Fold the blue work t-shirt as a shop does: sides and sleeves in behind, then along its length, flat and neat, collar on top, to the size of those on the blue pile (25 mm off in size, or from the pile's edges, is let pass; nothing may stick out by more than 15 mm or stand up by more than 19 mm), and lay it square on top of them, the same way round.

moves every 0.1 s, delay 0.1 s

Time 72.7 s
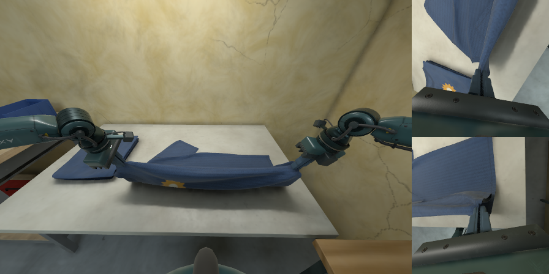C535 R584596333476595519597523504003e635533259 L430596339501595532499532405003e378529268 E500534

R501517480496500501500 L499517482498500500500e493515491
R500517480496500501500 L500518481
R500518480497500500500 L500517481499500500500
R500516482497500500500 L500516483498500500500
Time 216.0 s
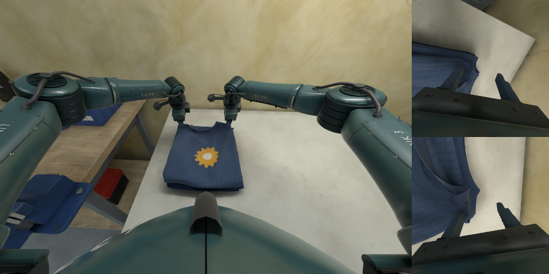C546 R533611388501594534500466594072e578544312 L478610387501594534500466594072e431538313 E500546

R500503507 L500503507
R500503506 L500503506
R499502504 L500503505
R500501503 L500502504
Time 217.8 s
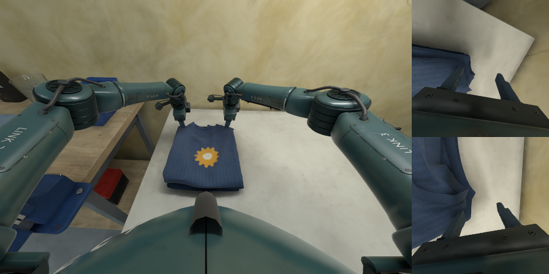C546 R533614391501594534500466594072e575546313 L478613391501594534500466594072e435541314 E500546

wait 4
R500502500
R500503500
hold
hold
L500502501
hold
R501502501 L499501501
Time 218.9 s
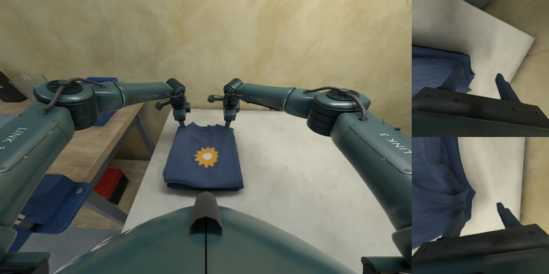C546 R533614391501594534500466594072e575546313 L479613391501594534500466594072e435542314 E500546

R502502501 L497501501
R502502501 L497501501
R503501501 L497501501
R503501501 L496501501
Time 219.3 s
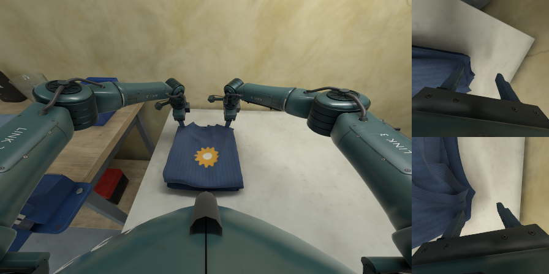C546 R533614391501594534500466594072e575546313 L478613391502594534500466594072e434541314 E500546

R503502501 L496501501
R503502501 L496501501
R504501501 L496501501
L496501502
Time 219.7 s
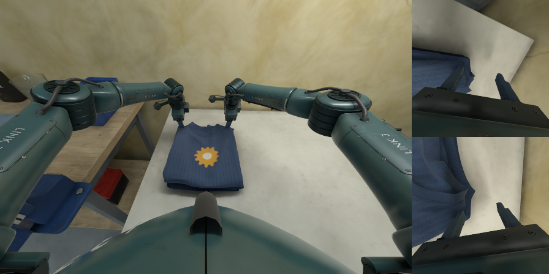C546 R534614391501594534500466594072e576546313 L477613391502594534500466594072e433541314 E500546

R503501500 L497501501
hold
R501501501 L499501501
hold
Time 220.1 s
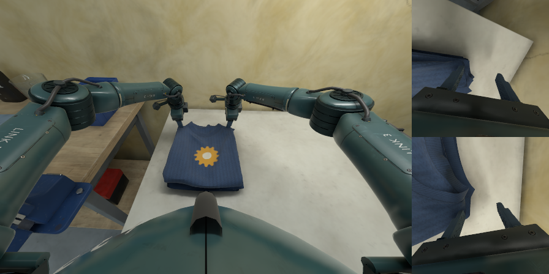C546 R535614391501594534500466594072e576546313 L476613391502594534500466594072e433541313 E500546

hold
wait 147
R502501500
R503501501
R504501501
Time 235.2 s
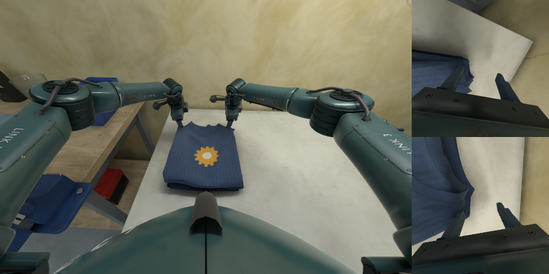C546 R536614391501594534500466594072e576546313 L476613391502594534500466594072e433542313 E500546

R503501501
R503501501
R503501500
R504501500
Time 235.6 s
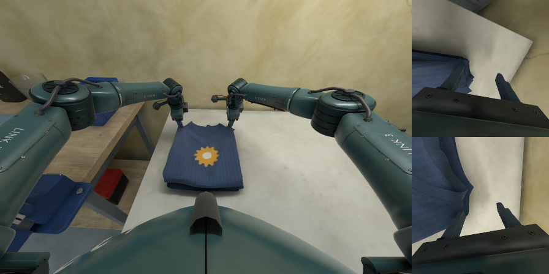C546 R537614391501594534500466594072e577546312 L476613391502594534500466594072e433542313 E500546

R504501501
hold
hold
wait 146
R500494500 L500495500
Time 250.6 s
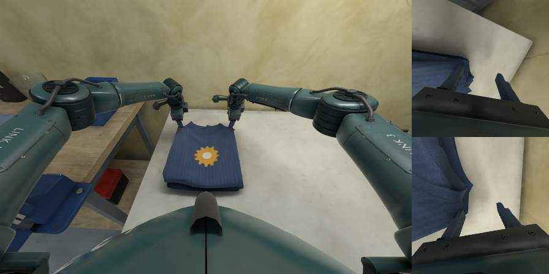C546 R538614391501594534500466594072e578546312 L476613391501594534500466594072e433542313 E500546

R500487499 L500487499500500500500
R500479496498500500500 L500479497498500500500
R500474493497500500497 L501474494497500500497
R501474486496500500500 L502475488496500500500
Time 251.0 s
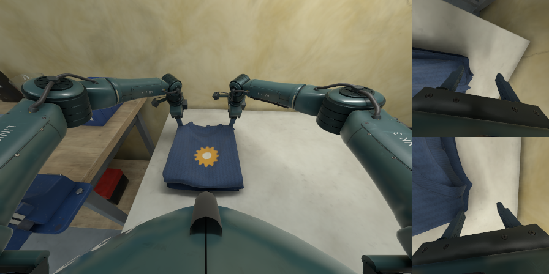C546 R538608390501595532500468595072e580542312 L476607390501595532500468595071e431537313 E500546

R501478480494500500495 L502478482495500500500
R501482476494500500500 L503482478494501500500e491483496
R500485473494500500500 L503485475494501500496
R501488472494500500500 L502487474494500500500
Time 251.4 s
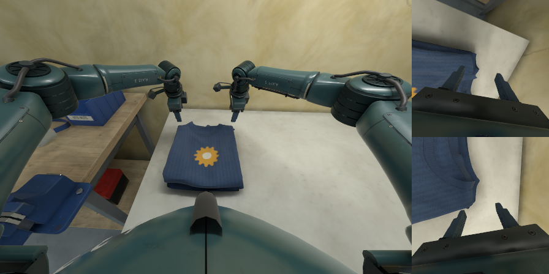C546 R538599381501597525500475597067e586536310 L477598382501597525501475597065e427530311 E500546

R501490471494500500496 L502490473494500500500
R501492470494500500500e512490495 L502492471494500500500
R501493469494500500500 L502493470494500500496
R501495469494500500500 L501494469494500500500
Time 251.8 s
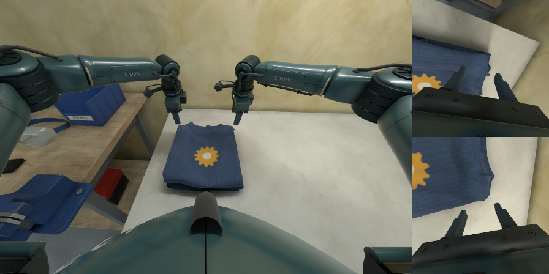C546 R538593366501599515500485599063e593531307 L477592367501599515501485599061e422526309 E500546

R501496471495500500497 L501495471495500501500
R501498476496500500500 L501498476496500500500
R501499483497500500500 L500500483497500500500
R500500492 L500500491
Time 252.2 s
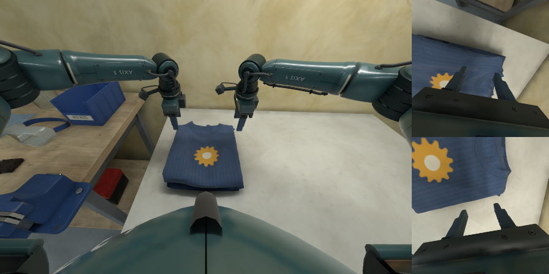C546 R539592356501600510500490600060e597530305 L477591357501600510501490600061e417524307 E500546

hold
hold
hold
R498501488499500500500 L500501488499502500500
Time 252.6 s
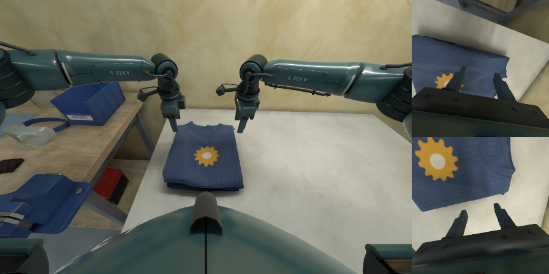C546 R539592355500600509500491600060e597530305 L477591356500600509501491600061e417524307 E500546

R495501475498500500500 L499501476499503500500
R495500471 L499500472499504500500e488493493
R495500472499500500500 L499501472498504500500
R495502472498500500500 L500501472498504501500
